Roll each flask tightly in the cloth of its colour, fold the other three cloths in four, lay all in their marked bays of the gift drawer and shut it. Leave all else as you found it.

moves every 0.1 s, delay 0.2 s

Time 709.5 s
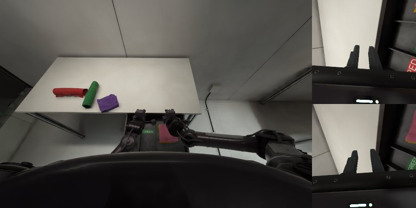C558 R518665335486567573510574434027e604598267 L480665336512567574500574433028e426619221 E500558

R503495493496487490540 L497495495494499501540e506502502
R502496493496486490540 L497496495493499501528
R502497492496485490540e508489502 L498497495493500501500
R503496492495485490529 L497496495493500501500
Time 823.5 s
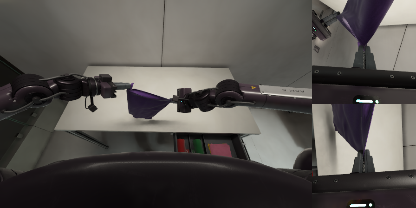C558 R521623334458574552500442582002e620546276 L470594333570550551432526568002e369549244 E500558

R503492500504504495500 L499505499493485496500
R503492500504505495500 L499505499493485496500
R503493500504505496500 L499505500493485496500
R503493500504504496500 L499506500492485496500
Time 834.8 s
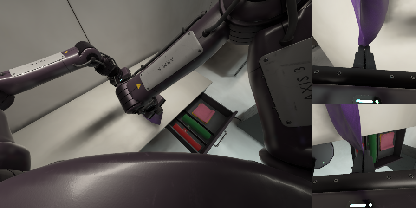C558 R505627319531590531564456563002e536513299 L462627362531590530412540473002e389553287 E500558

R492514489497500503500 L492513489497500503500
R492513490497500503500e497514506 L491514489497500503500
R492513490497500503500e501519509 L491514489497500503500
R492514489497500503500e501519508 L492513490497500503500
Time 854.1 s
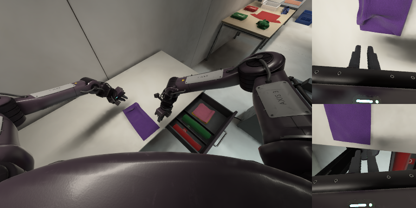C558 R507665321478595479567530567012e575552309 L444663363533589532423545454014e388566283 E500558

R500496498 L501494496500502503500
R501498499501500499500 L501496497500501502500
hold
R501499498
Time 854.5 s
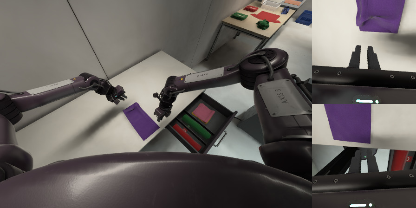C558 R506663321481596481568527568012e575551309 L445660361530591530419541457014e387564283 E500558

hold
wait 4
R502500499
hold
hold
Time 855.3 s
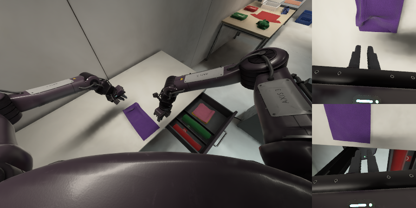C558 R506663321482597482568526568012e575551309 L445660361530591530419541457014e387564283 E500558

hold
R500499498500500500540 L502500499
R497500497501500500540 L503501499
R494501495502500499540 L504502498499499501500
R491501494502500498540 L505504497498499501500
R488502493503500497540 L507506497498499502500
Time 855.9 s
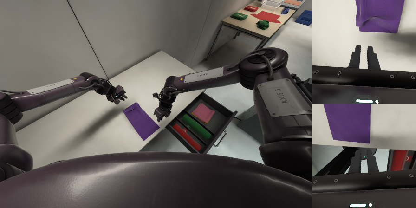C558 R505664320482597483569525568012e573551309 L445660361529591530419540457014e388565284 E500558

R486503493503500497539 L507508496497498502500
R485504492504500496500 L508510496497498502500
R485506492505500496500 L509511496497498502500
R485507492504500496500 L508511496497498503500
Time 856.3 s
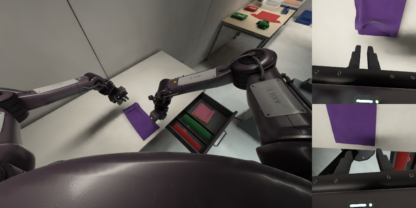C558 R499665318487598487569519569067e566553310 L448664360527593526420536453014e391566287 E500558

R487509492504500496500 L508512496497498503500
R488510492505500495500 L508513496496498503500
R489512493506500495500 L508514496496498503500
R491514494505500496500 L507516496497498502500
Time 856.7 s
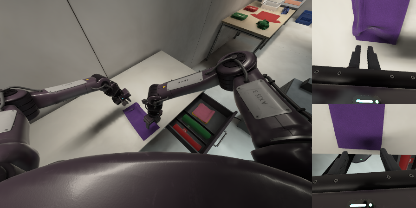C558 R493669315493600493570509570070e555556311 L451670359522595522420531449014e396569291 E500558

R493516495504500497500 L505517495497498502500
R495518495502500498500 L505516496
R497518496e492521495 L505514497
R498518496e497521495 L503513497
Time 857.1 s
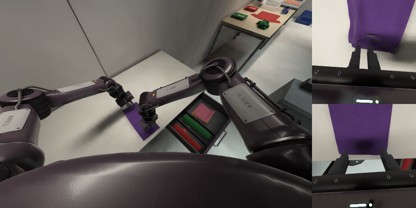C558 R488676313500600500571501571070e547561309 L454677358519597518420526445014e402573293 E500558

R499518497e497520495 L503511498
R499515498e498518495 L503509498e507503504
R500511498e499514496 L502507498
R501507498e499509497 L502504499
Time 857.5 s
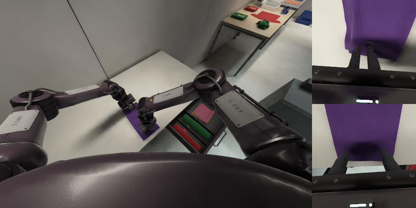C558 R487684311500600499571500571070e546570307 L455683357518597518420525445014e404575294 E500558

R501504499 L501502499
R501502499 L500500499
hold
hold
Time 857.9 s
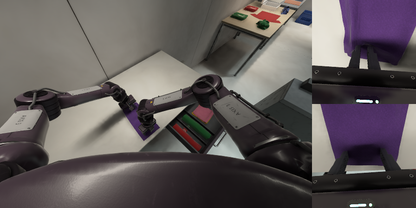C558 R487687311500600500571500571070e546572306 L455685357519597518420525445014e405576294 E500558

hold
R501500499
R501501499
R501502499
R501502499
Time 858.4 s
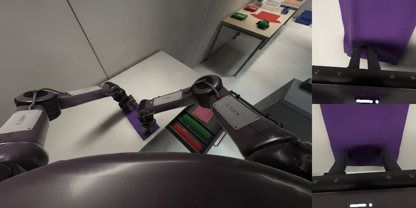C558 R487688311500600500571500571070e546573306 L455685357518597518420525445014e405576294 E500558

R501502498
R501503498
hold
hold
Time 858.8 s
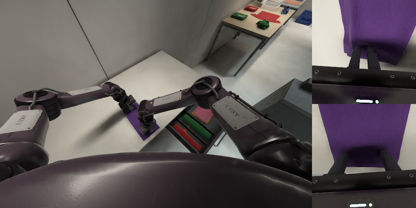C558 R487689312500600500571500571070e545573306 L455685357518597518420525445014e405576294 E500558

R501503498
L501500499
L501501499
hold
L501500499
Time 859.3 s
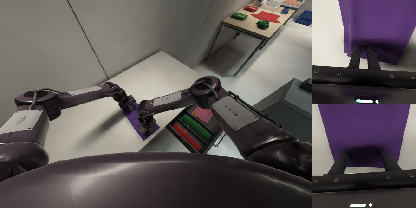C558 R487689312500600500571500571070e545573306 L455686357518597518420525445014e405576295 E500558

L501501499
R501502498
L501500499
L501501499
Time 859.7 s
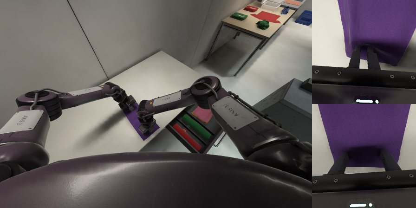C558 R487689312500600500571500571070e545573306 L455686357518597518420525445014e405577295 E500558

L499501500
L498500502
L497500503
R501503498 L497500503
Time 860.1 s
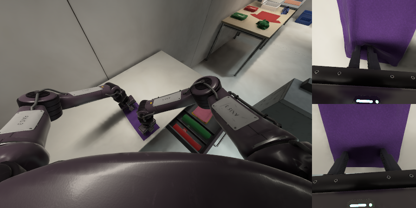C558 R487689312500600500571500571070e545573306 L454687358518597518420525445014e406577295 E500558

L498500502
L498500502
R501502498 L497501503
L497501503
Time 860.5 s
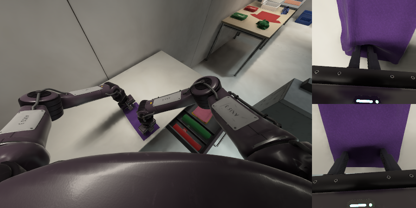C558 R487689312500600500571500571070e545573306 L453687360519597518420525445014e406577295 E500558

L497501502
R501503498 L496501502
L496501503
L496501503
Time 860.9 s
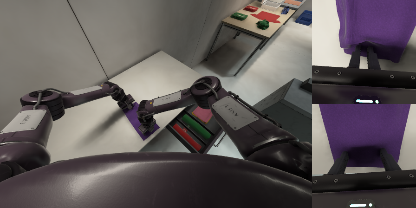C558 R487689312500600500571500571070e545573306 L451688361519597518420526445014e407577296 E500558

hold
L499500500
hold
hold
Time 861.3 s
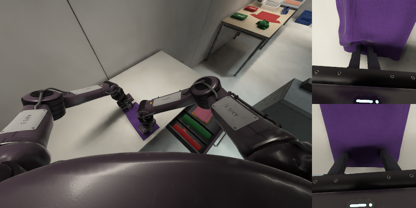C558 R487689312500600500571500571070e545573306 L450688362519597518420525445014e407577296 E500558

hold
L500498499
R501502498 L500496499
L500493499
L499489499
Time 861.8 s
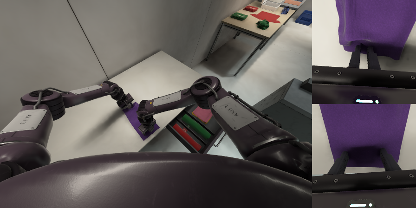C558 R487689312500600500571500571070e545573306 L450687362518597518420525445014e407577296 E500558

L499484499
L499481498
R501503498 L498481497
L497481496
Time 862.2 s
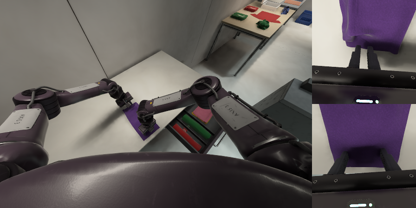C558 R487689312500600500571500571070e545573306 L449681362518597518420526445014e404573295 E500558

L496481496
L496481495
L495482494
L495482494
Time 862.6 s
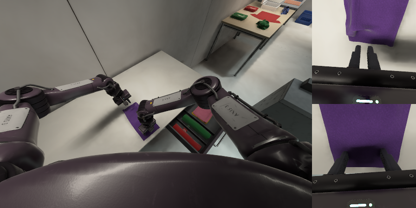C558 R487689312500600500571500571070e545573306 L447673360518597518420525445014e399569293 E500558

R501502498 L495483493
L494484493
L494486493
R501503498 L496489494
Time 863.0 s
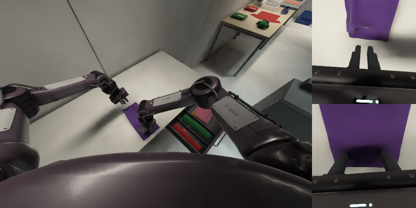C558 R487689312500600500571500571070e545573306 L445665358518597518420525445014e394566290 E500558

L498492496
L499495498
hold
L501499499
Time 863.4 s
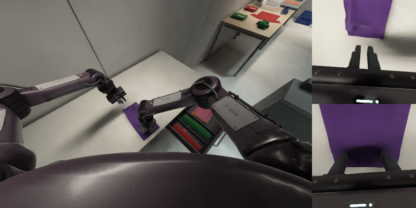C558 R487689312500600500571500571070e545573306 L443662357518597518420525445014e391564288 E500558

R501502498
hold
L501499499501500501500
R501503498
L501500499500500500500
L502501499
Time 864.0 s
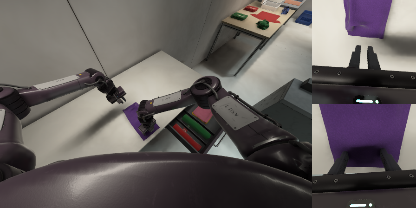C558 R487689312500600500571500571070e545573306 L443662356518597519420525445014e391564288 E500558

R501502498 L504503499
L506506499
L507509499
R501503498 L508511499
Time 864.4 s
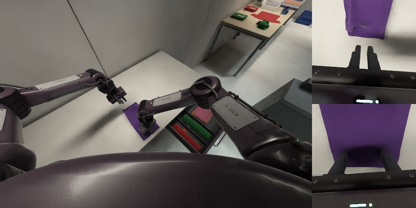C558 R487689312500600500571500571070e545573306 L444663356518597518420525445014e392565288 E500558

L509513499
L509514500
R501502498 L508515500
L507516499
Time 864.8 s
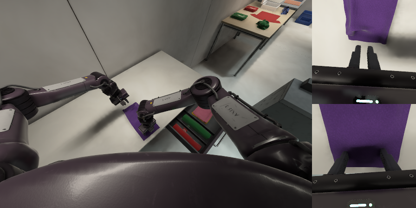C558 R487689312500600500571500571070e545573306 L447669357518597518420525445014e395568290 E500558

R501503498 L506516499501500500500
L505516499
L504516499e510506506
R501502498 L503516499
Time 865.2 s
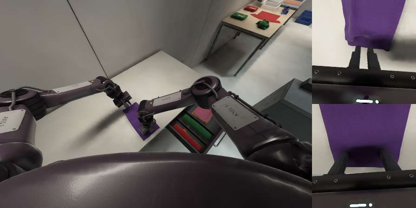C558 R487689312500600500571500571070e545573306 L450676357518597519420526445014e399572292 E500558

L502514500
L502512499
R501503498 L501509498
L501505499
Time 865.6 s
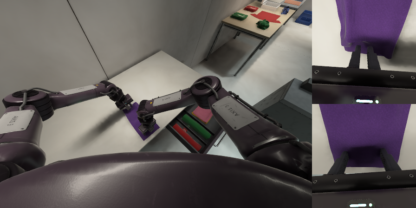C558 R487689312500600500571500571070e545573306 L451683357518597519420526445014e402575293 E500558

L501502499
hold
hold
hold
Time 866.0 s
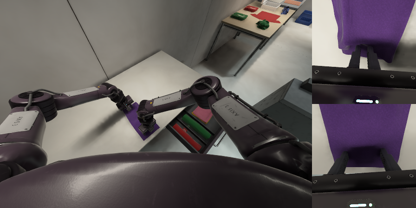C558 R487689312500600500571500571070e545573306 L451686357518596519420526445014e402575293 E500558

L500500499
hold
L501501499
hold
L501501499
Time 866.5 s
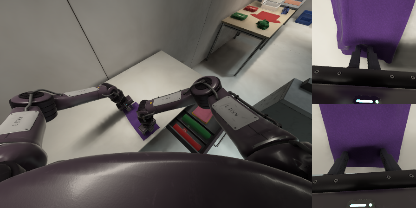C558 R487689312500600500571500571070e545573306 L451686357518596519420526445014e403576293 E500558

hold
R501502498 L500501498
L498501497
R501503498 L497501496
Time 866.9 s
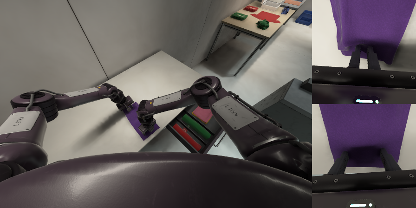C558 R487689312500600500571500571070e545573306 L451687357518596519420526445014e403576293 E500558

L497500496
L497501496
L497501496
L497502496
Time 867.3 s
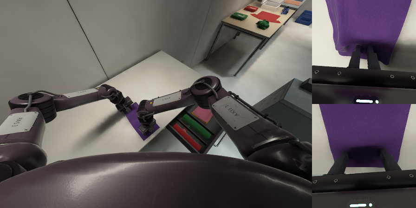C558 R487689312500600500571500571070e545573306 L449688355518596519420526445014e402576292 E500558

L497503496
L496503495
L495503494
L495502494
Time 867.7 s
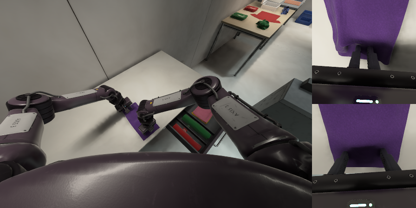C558 R487689312500600500571500571070e545573306 L448688355518596519420526446014e400576291 E500558

L495502494
L496502494
L496502494
L497501495
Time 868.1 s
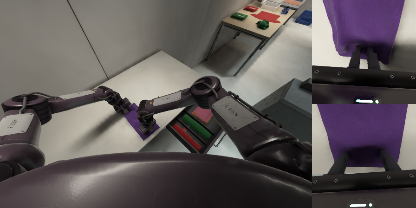C558 R487689312500600500571500571070e545573306 L446688353518596519420526445014e398576290 E500558

L498501497
R501502498
hold
R501503498
hold
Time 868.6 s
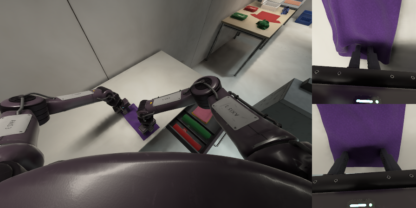C558 R487689312500600500571500571070e545573306 L445688352518596519420526445014e398575289 E500558

hold
L500499499
hold
L500496499
L501492499
L501489500
R501502498 L502488501499500500500
L504488503
